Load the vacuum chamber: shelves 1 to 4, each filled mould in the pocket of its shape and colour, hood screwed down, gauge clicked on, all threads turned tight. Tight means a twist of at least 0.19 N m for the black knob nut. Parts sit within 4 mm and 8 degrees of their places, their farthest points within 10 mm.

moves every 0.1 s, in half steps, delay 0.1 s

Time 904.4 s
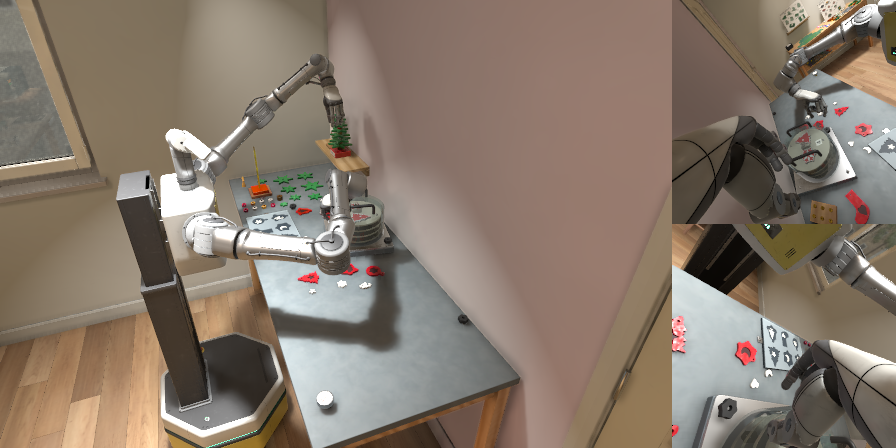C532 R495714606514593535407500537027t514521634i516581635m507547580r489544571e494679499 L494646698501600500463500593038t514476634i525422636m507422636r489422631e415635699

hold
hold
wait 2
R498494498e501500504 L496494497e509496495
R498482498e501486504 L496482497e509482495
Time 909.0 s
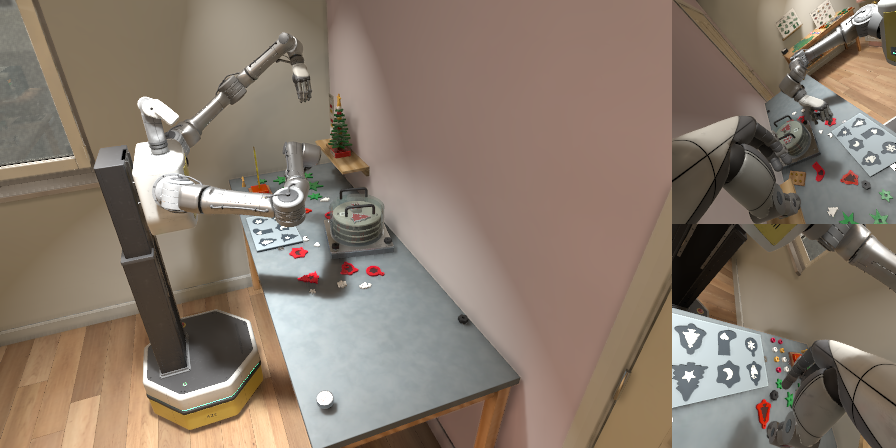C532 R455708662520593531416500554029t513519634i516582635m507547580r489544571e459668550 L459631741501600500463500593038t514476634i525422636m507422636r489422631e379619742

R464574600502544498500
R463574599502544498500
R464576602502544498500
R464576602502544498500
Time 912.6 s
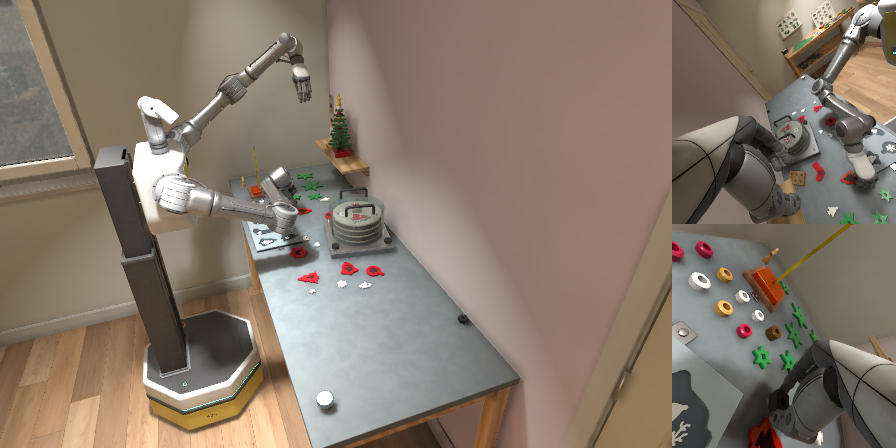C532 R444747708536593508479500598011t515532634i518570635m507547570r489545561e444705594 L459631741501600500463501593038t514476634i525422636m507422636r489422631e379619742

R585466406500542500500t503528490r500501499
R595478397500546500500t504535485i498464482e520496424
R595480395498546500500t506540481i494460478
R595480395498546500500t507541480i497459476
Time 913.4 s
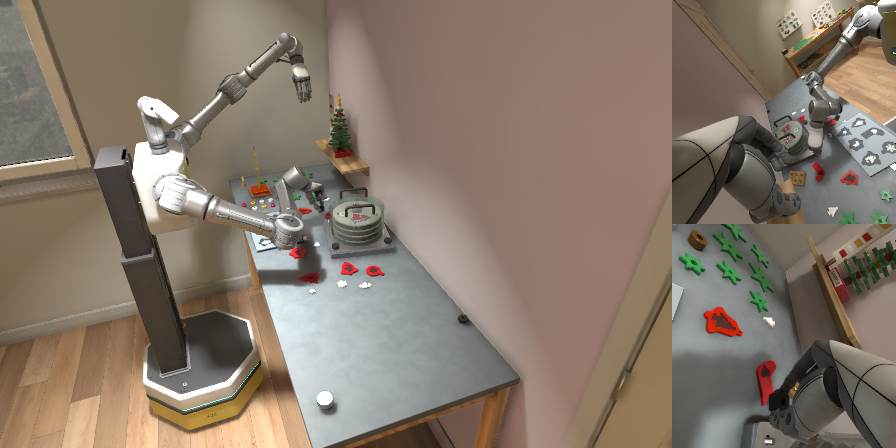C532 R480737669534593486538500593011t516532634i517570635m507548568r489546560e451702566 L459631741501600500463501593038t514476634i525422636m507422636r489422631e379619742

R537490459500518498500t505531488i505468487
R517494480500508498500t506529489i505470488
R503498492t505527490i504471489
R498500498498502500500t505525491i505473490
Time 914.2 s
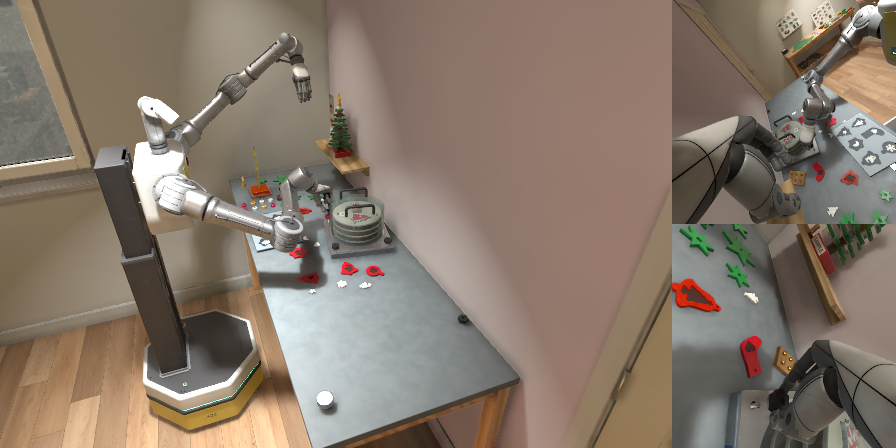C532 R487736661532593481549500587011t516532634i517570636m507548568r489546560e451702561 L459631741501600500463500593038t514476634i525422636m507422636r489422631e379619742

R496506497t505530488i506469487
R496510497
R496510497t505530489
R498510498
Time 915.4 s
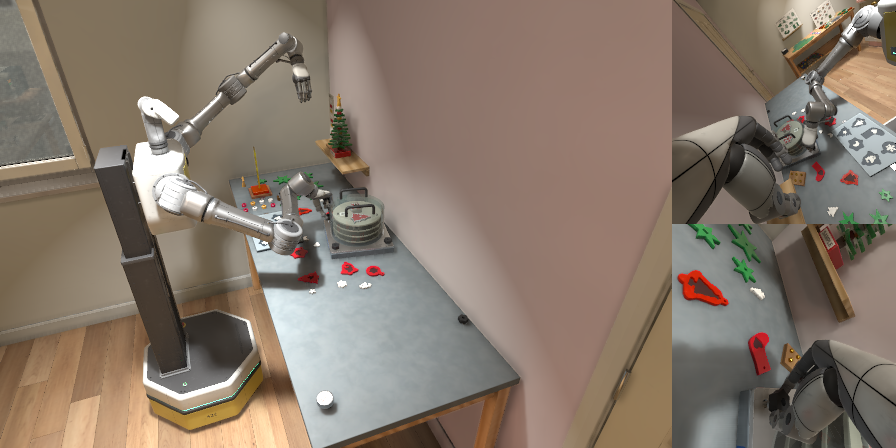C532 R486742661532593481549500587011t515532634i516570635m507548568r489546560e450704561 L459631741501600500463500593038t514476634i525422636m507422636r489422631e379619742

R498510498t504529489i503469487
R496512497t506537483i498461480
R494512497t507540481i499458477
Rt508542480i504458477
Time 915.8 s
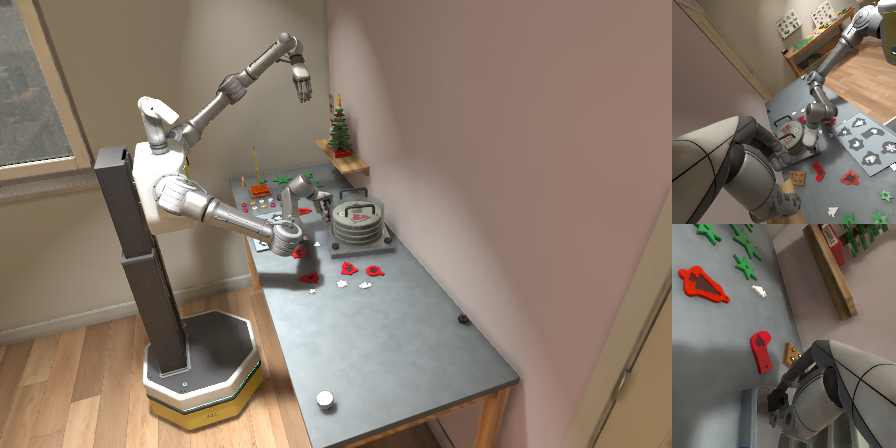C532 R487744661533593482549500587011t516532634i518570635m507548568r489546560e449706561 L459630741501600500463500593038t514476634i525422636m507422636r489422631e379619742

Rt507539482i506461480
Rt507536484i507463483
Rt506534486i506466485
Rt505525491i504475490
R500500498t501509498i501491498
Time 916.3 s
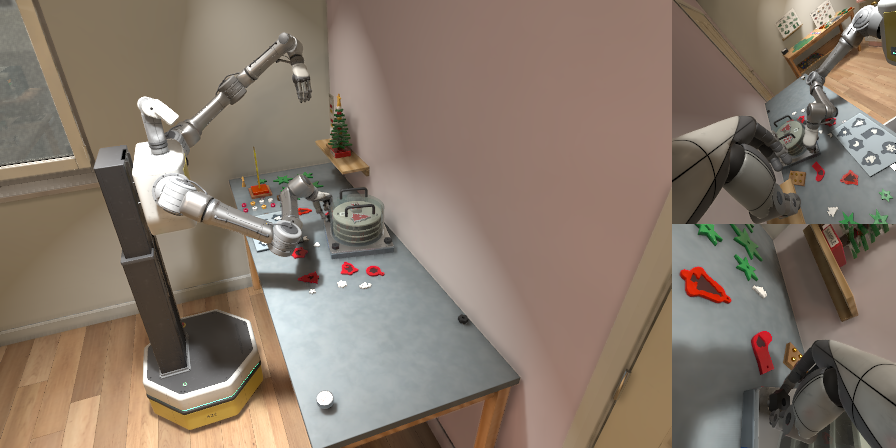C532 R487744661533593482549500587011t516532634i517570635m507548568r489546560e449706561 L459631741501600500463500593038t514476634i525422636m507422636r489422631e379619742

R500496500500498500500t500499500i500501500
hold
hold
R489498504t500501500i500501500
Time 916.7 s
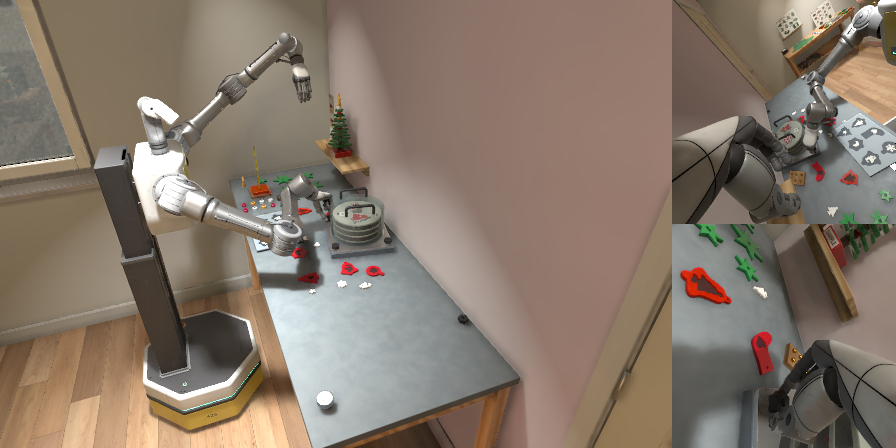C532 R487744662533593482548500588015t515529634i516571635m507548568r489546560e450706561 L459631741501600500463500593038t514476634i525422636m507422636r489422631e379619742

R479498507t500499500i500503500
R476498500t500499499i500503500
R488498488
R516498476m500500501r500499501
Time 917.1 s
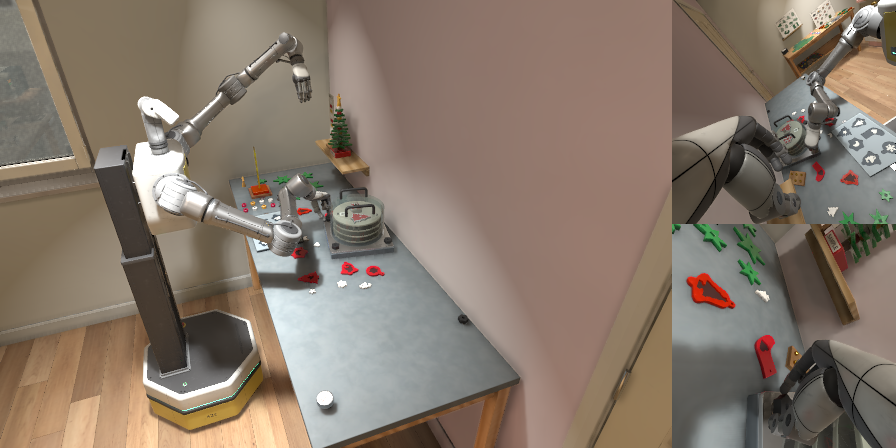C532 R484744662533593482548500588017t515528634i516574635m507548568r489546560e449706561 L459631741501600500463500593038t514476634i525422636m507422636r489422631e379619742

R541498472t500499500i500499500
R542498488i500496499r500500501
R524498514i500495499
R489498531m500499502r500500502
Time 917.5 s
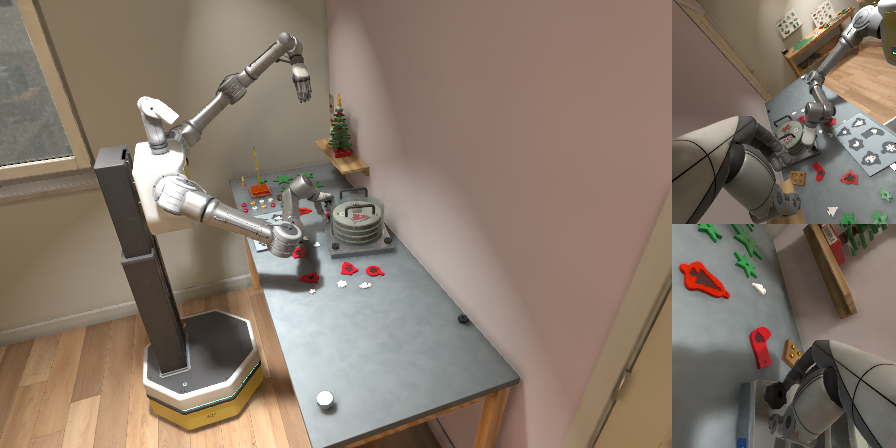C532 R489744659533593482548500588019t515527633i516576635m507548569r489546561e450705559 L459631741501600500463500593038t514476634i525422636m507422636r489422631e379619742

R461498528m500499506r500498505
R455498505
R470498481t501506500m500500502r500499503
R507500467m500500502e502494472
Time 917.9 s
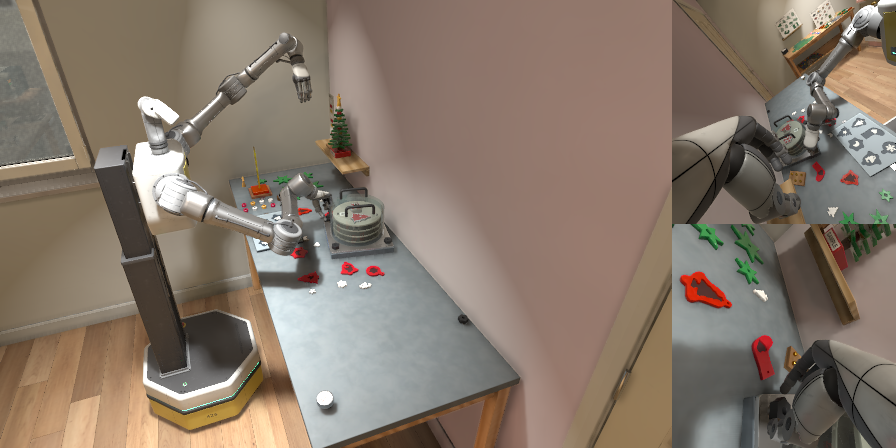C532 R485744664533593482548500588020t514524634i516573635m507547574r489544565e449706563 L459631741501600500463500593038t514476634i525422636m507422636r489422631e379619742

R537498469t500501500m500500502r500500502
R544498489i500497500m500500503
R526500512i500495500
R490498529i500498500r500500501
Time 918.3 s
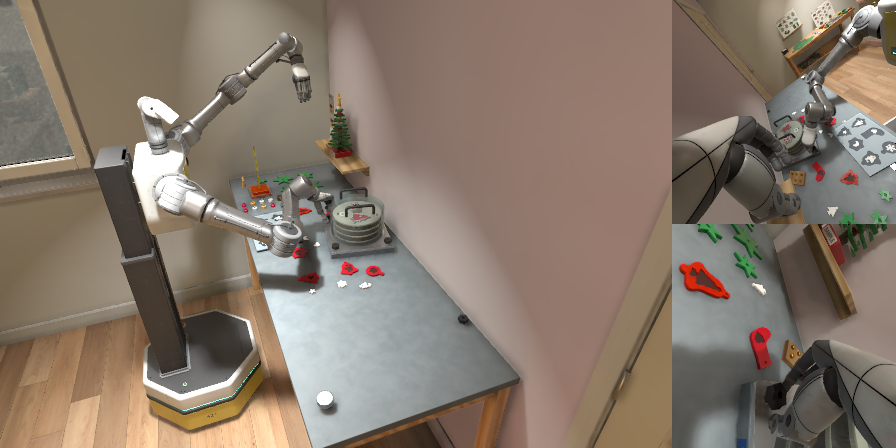C532 R489744659533593482548500588017t515527634i516575635m507547576r489544568e450705559 L459631741501600500463500593038t514476634i525422636m507422636r489422631e379619742

R459498528m500500502r500500502
R454496507i500501500
R472496482t501506500
R507498467
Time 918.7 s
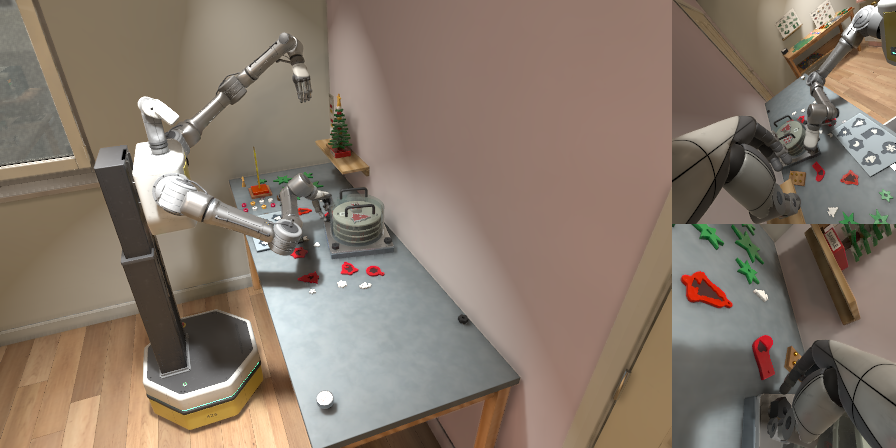C532 R485744664533593482548500588020t514524634i517574635m507547578r489544569e449706563 L459631741501600500463500593038t514476634i525422636m507422636r489422631e379619742

R537500469t500501500m500500501r500500501
R544500489i499496500
R524500514
R490498529
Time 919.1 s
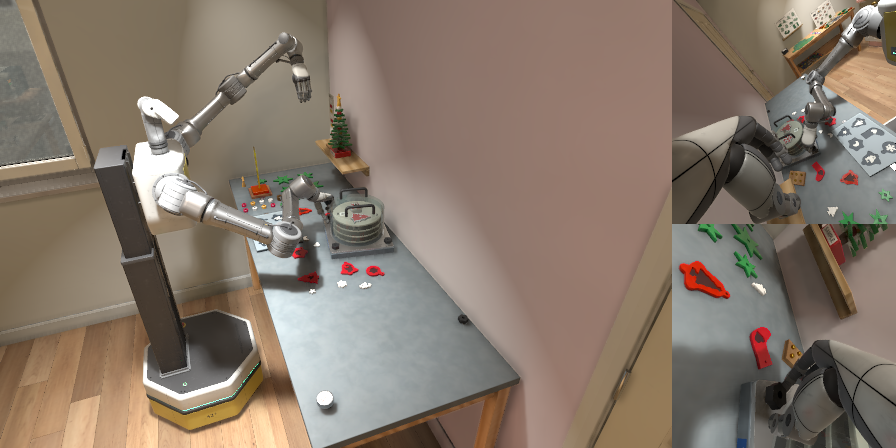C532 R489744659533593482548500588017t515528634i516575636m507547579r489544570e450705559 L459631741501600500463500593038t514476634i525422636m507422636r489422631e379619742

R459498528
R455496505e497506506
R470498483t501506499i500500499e498502484
R509500467t501504500
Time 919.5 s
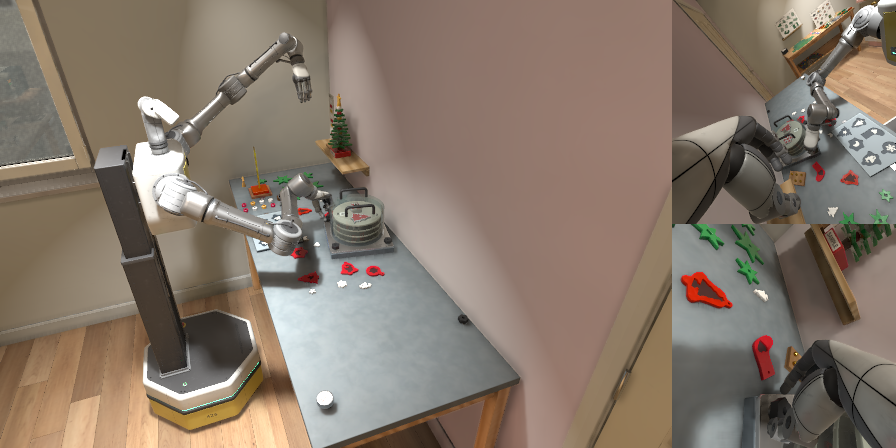C532 R484744663533593482548500588018t514526634i516574636m507547579r489544571e449706561 L459631741501600500463501593038t514476634i525422636m507422636r489422631e379619742

R537500467t500501500
R545498487i500497500
R524498514i500496500
R489498531
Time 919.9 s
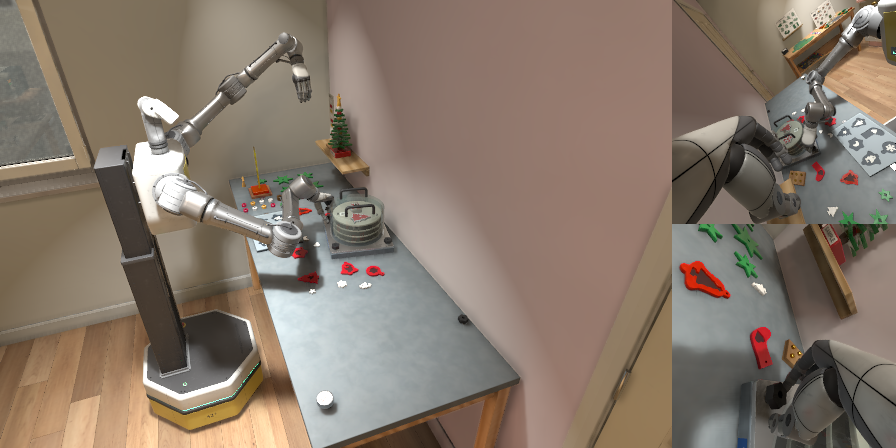C532 R490744660533593482548500588017t515528634i516575635m507547579r489544571e450705560 L459631741501600500463500593038t514476634i525422636m507422636r489422631e379619742

R459498528i500499500m499500501
R454498507r500499501
R472498484t501506499
R509498467t501505499
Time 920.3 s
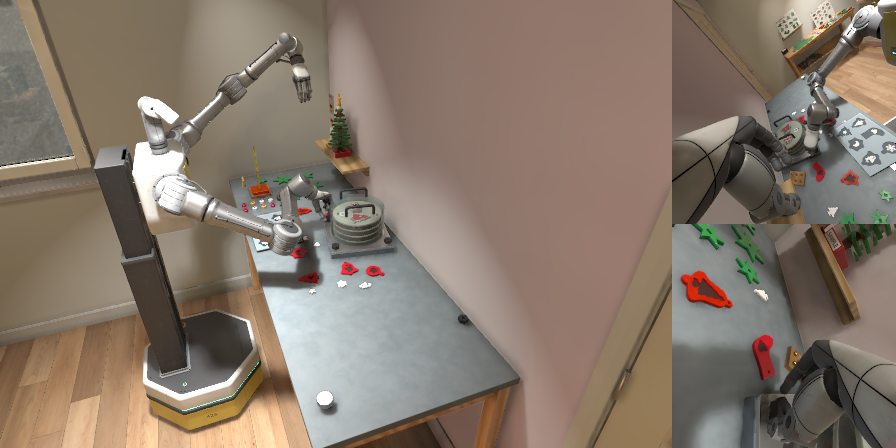C532 R485744664533593482548500588020t514524635i516574636m507547580r489544571e449706563 L459631741501600500463500593038t514476634i525422636m507422636r489422631e379619742

R537498467t500501500
R543500486
R524498514i500496499
R489496531t500499500
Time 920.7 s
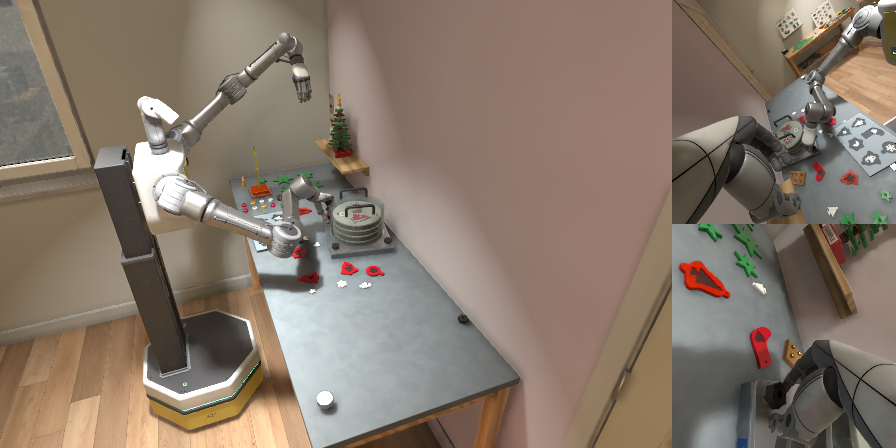C532 R490745660533593482548500588016t515528634i516575636m506547580r489543572e450705560 L459631741501600500463500593038t514476634i525422636m507422636r489422631e379619742

R459498528e498504526
R455498505i500501500
R470498481t501506499
R509498467t501505499
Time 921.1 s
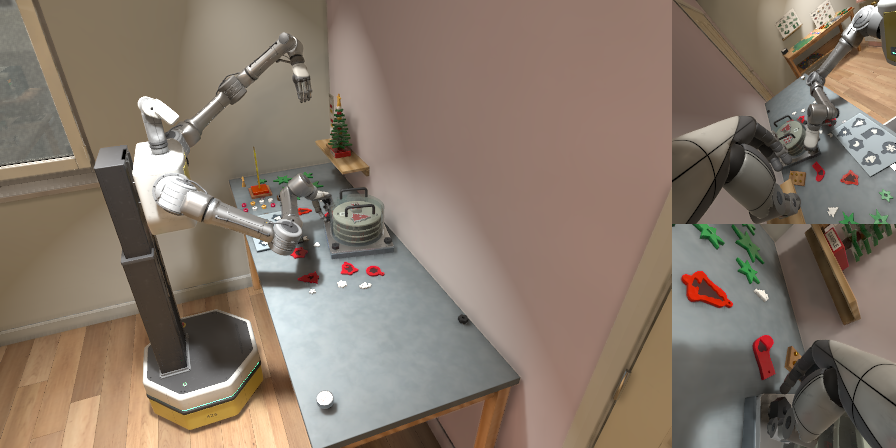C532 R484744663533593482548500588019t514526634i517574635m506547580r489543572e449706561 L459631741501600500463500593038t514476634i525422636m507422636r489422631e379619742

R537500467t500501500
R542500488i499496500
R524500514
R489496531
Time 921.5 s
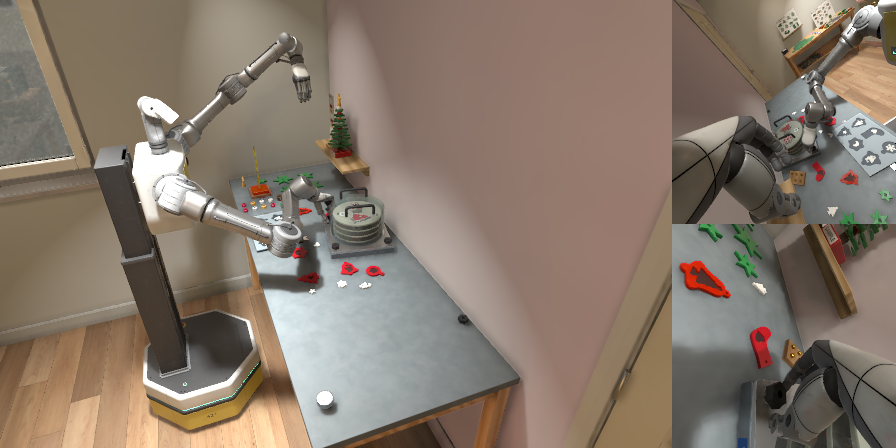C532 R490745660533593482548500588017t515527634i516575636m506547580r489543572e450705560 L459631741501600500463500593038t514476634i525422636m507422636r489422631e379619742

R461498528
R454498507
R470498481t501506499
R507498467t501505500
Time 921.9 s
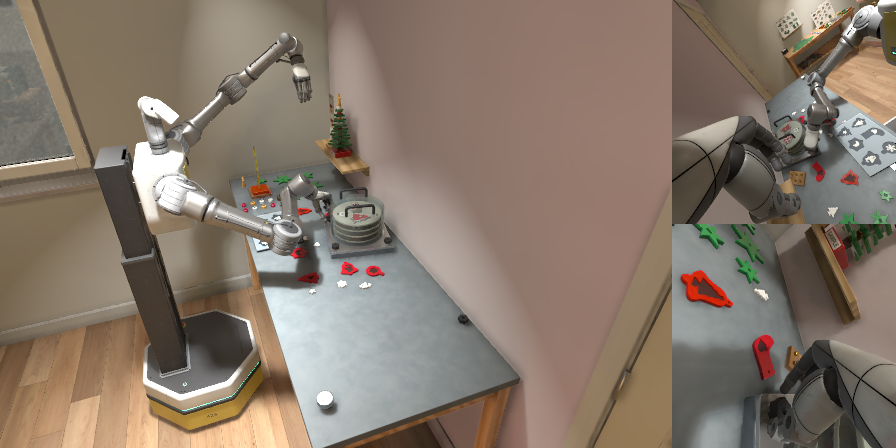C532 R485745664533593482548500588020t514524634i516574636m506547580r489543572e449707563 L459631741501600500463500593038t514476634i525422636m507422636r489422631e379619742

R537498467t500501500
R545500487
R526500514i500495499
R489498531i500498499e503496533
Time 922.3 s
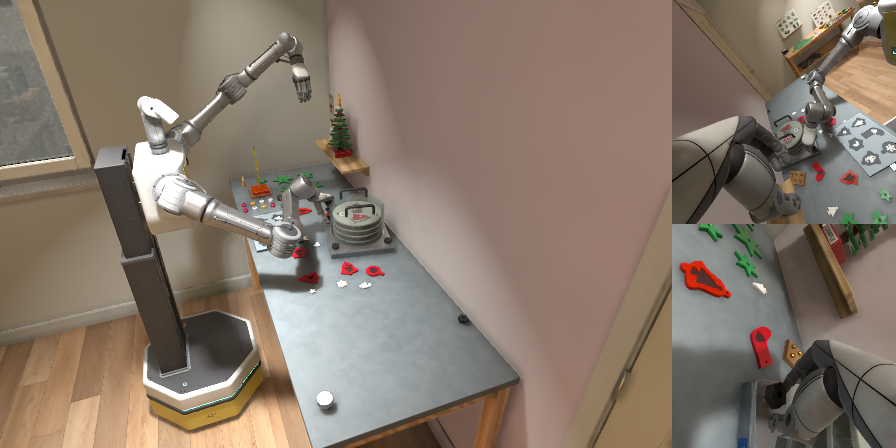C532 R490745660533593482548500588017t515528634i516575636m506547580r489543572e450706560 L459631741501600500463500593038t514476634i525422636m507422636r489422631e379619742

R459496528
R455496505
R470498483t501506499i500501500
R507500467t501505499
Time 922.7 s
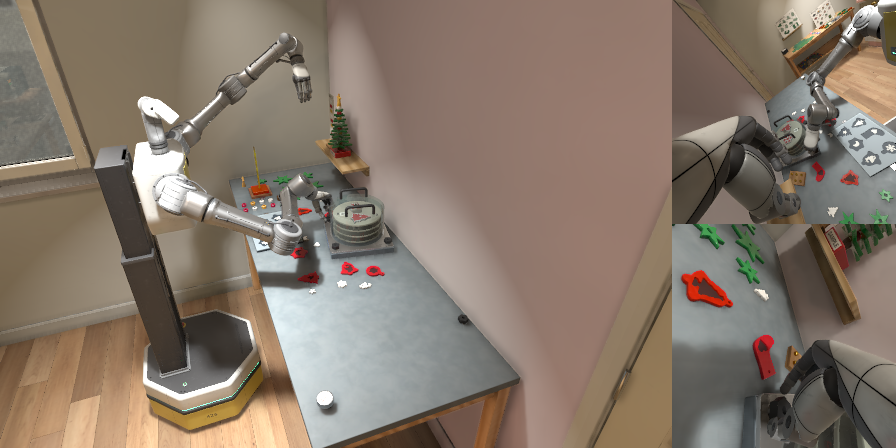C532 R485745663533593482548500588019t514524635i516573635m506547580r489543572e449706562 L459631741501600500463500593038t514476634i525422636m507422636r489422631e379619742

R537500467t500501500
R545500487i500497500
R528498512i500495500
R511496518
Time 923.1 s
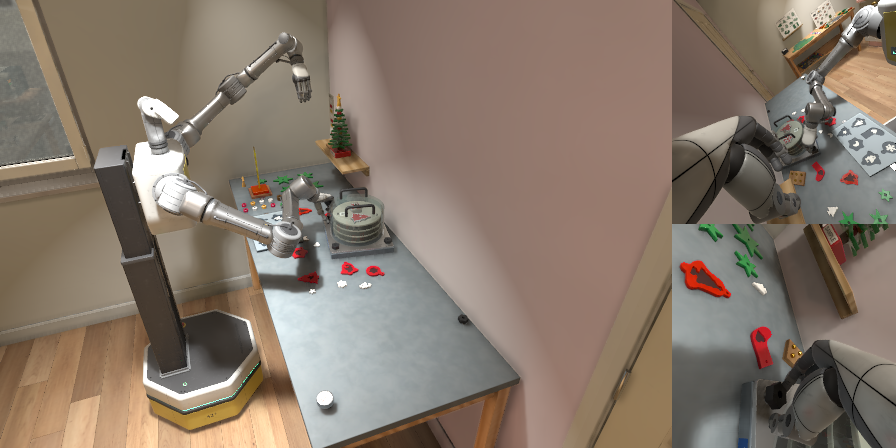C532 R490745660533593482548500588017t515528634i517575635m506547580r489543572e450705560 L459631741501600500463500593038t514476634i525422636m507422636r489422631e379619742

Ri500499500
R498498500t500501500
hold
R496498499
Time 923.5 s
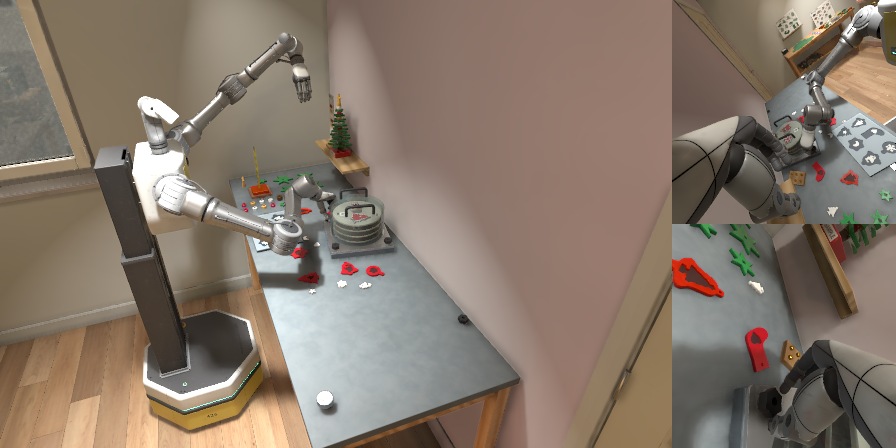C532 R491745661533593482548500588018t514526635i517574636m506547580r489543572e450705561 L459631741501600500463500593038t514476634i525422636m507422636r489422631e379619742

R476498511
R457498520t500503499
R455498505
R470498483t501507499
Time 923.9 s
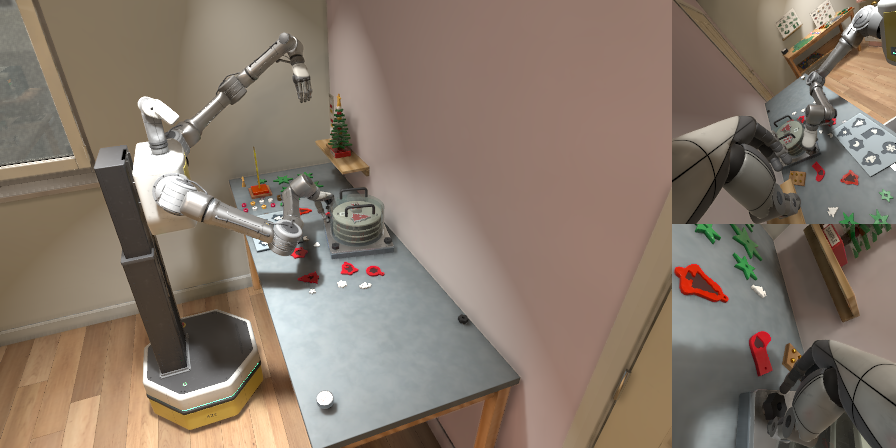C532 R487745663533593482548500588022t514522635i517574636m506547580r489543572e449706563 L459631741501600500463500593038t514476634i525422636m507422636r489422631e379619742

R507500467t501505499
R537500469t500501500
R544500489t500499500e509484497
R524498514i499496499e507488521
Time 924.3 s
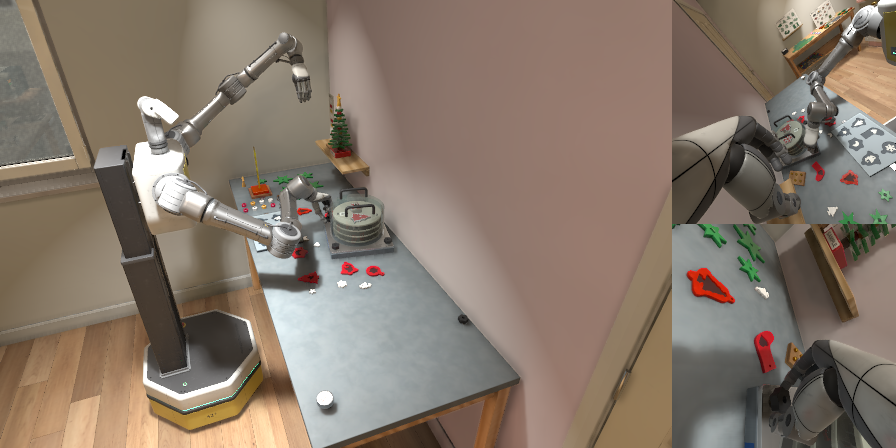C532 R488745659533593482548500588016t515529634i517576636m506547580r489543572e449706559 L459631741501600500463501593038t514476634i525422636m507422636r489422631e379619742

R490496529e501498533
R459498528i500499500e496510528
R454498507e495512507
R472498484e496508485
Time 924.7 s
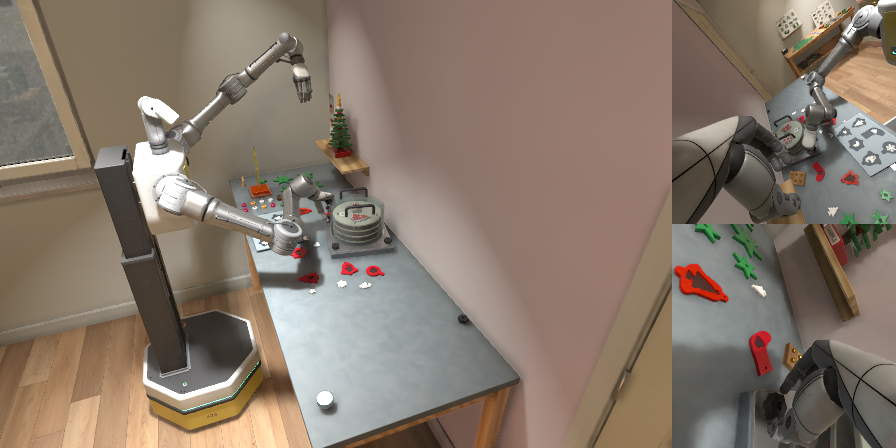C532 R486745664533593482548500588021t514523634i516574635m506547580r489543572e449706562 L459631741501600500463500593038t514476634i525422636m507422636r489422631e379619742

R509498467t501504500e500498472
R537500467t500501500e504490476
R543500486i499497499
R524498514t500499500i499496499
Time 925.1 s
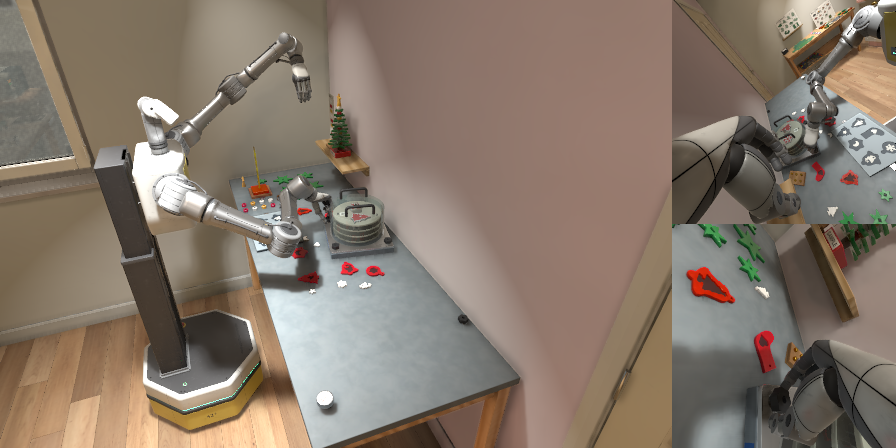C532 R487745660533593482548500588018t515528634i517577636m506547580r489543572e449706559 L459631741501600500463501593038t514476634i525422636m507422636r489422631e379619742

R489498531
R461498528
R455498505
R470498481t501506499
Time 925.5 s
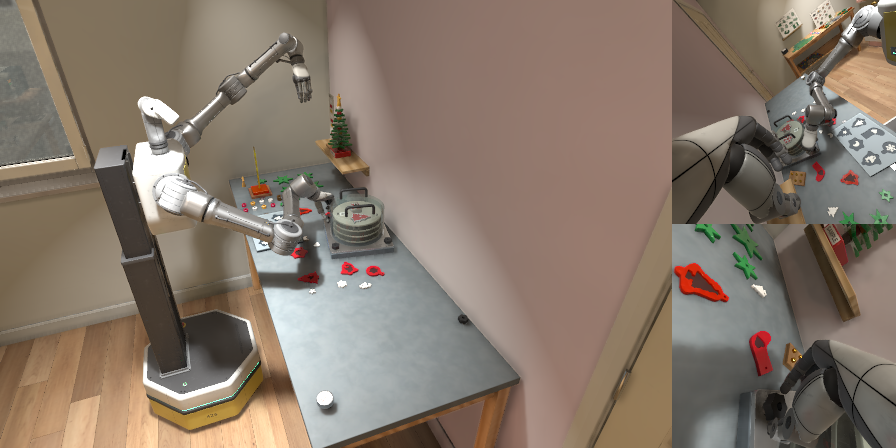C532 R486745664533593482548500588021t514523635i516574635m506547580r489543572e449706562 L459631741501600500463500593038t514476634i525422636m507422636r489422631e379619742

R507498467t501505499
R537498469t500501500
R544500489i500496500
R524500514
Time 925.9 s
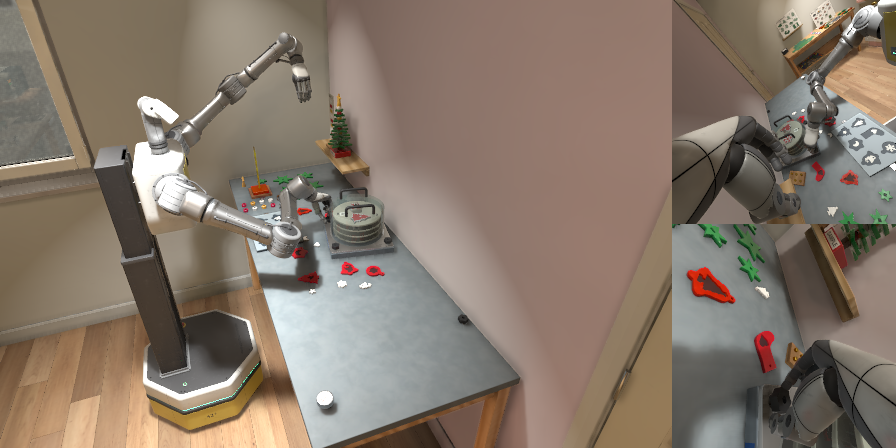C532 R487745660533593482548500588018t515528634i516577636m506547580r489543572e449706559 L459631742501600500463501593038t514476634i525422636m507422636r489422631e379619742

R490498529
R461496528i500499500
R454496507
R470498481t501506500e498504484
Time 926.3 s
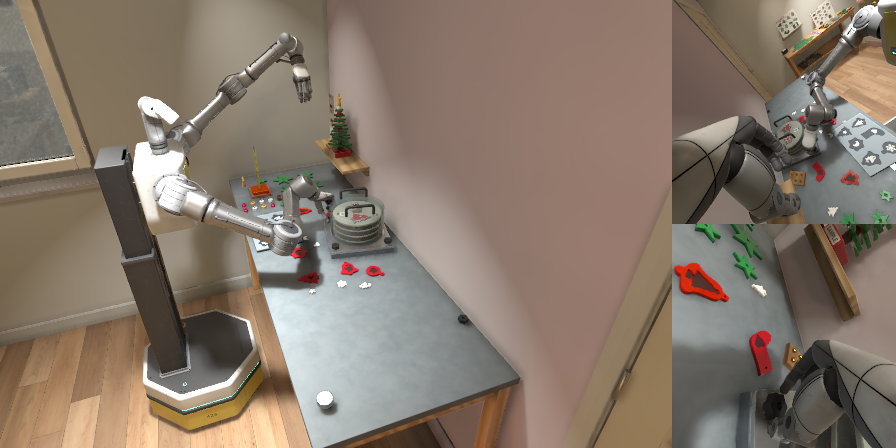C532 R487745663533593482548500588022t514522635i516574636m506547580r489543572e449706563 L459631741501600500463500593038t514476634i525422636m507422636r489422631e379619742

R507500465t501505500e503494470
R537500467t500501500e506488477
R544500489e506488499
R524498514i500496499
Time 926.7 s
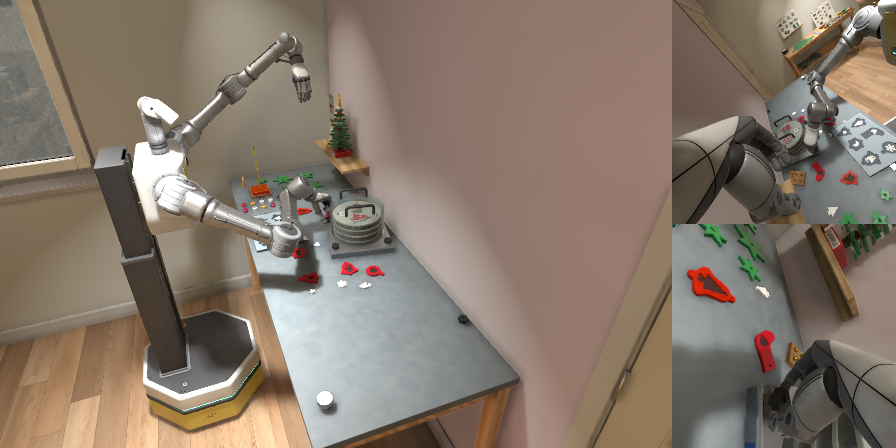C532 R487745660533593482548500588017t515528634i516577636m506547580r489543572e449706558 L459630741501600500463501593038t514476634i525422636m507422636r489422631e379619742

R489496531
R459498528
R454498507
R472498482t501506499
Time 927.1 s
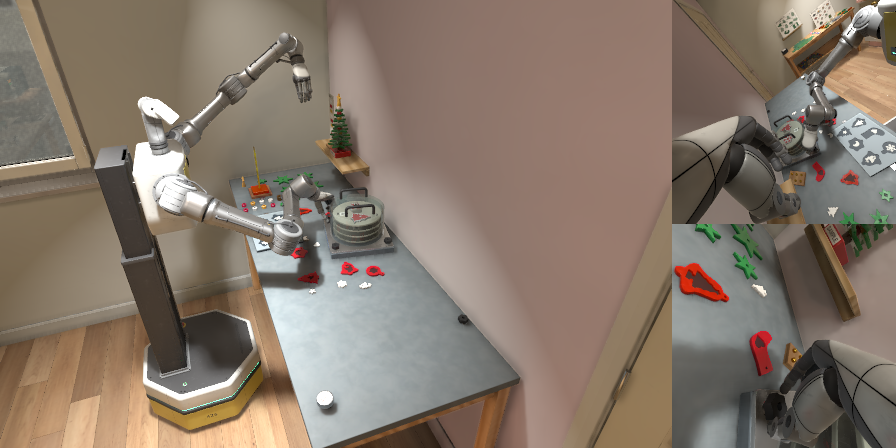C532 R486745664533593482548500588021t514523635i517574635m506547580r489543572e449707563 L459631741501600500463500593038t514476634i525422636m507422636r489422631e379619742

R509498467t501505499
R537498467t500501500
R543500486
R524500512t500499500
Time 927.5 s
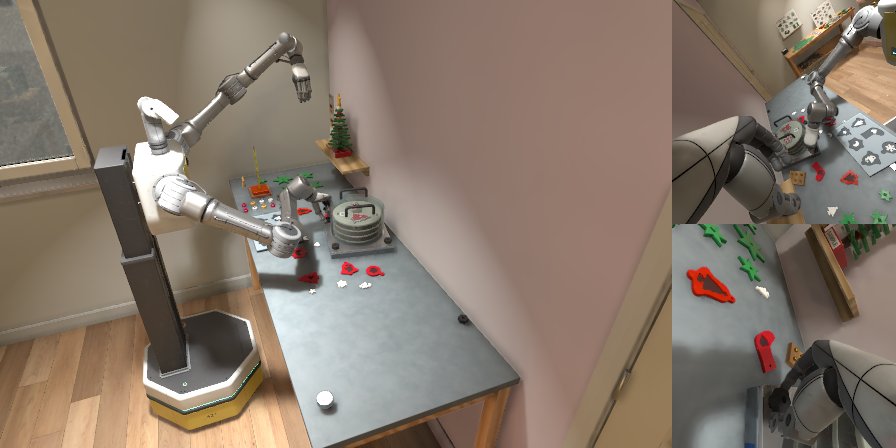C532 R488745659533593482548500588017t515528634i516577636m506547580r489543572e449706559 L459631741501600500463501593038t514476634i525422636m507422636r489422631e379619742

R489498531
R461498528
R454498507
R470498481t501506499
